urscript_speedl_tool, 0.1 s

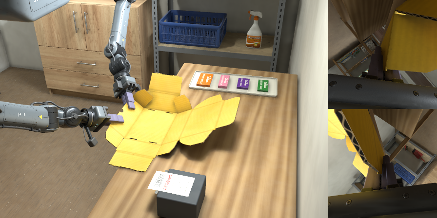R -183 743 1147, 70 44 56, -63 75 20, 8. L -149 746 1243, 26 44 -86, 64 -75 -19, 7. Base. Camera 784, -1 52 85, 100 2 0

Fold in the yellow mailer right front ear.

speedl(in_tool([0.000, 0.000, 0.000, 0.00, 0.00, 0.00]), a=5) # right
rq_move(155) # right
speedl(in_tool([0.000, 0.000, 0.000, 0.00, 0.00, 0.00]), a=5) # left
rq_move(255) # left
set_base([0.000, 0.000, 0.00])
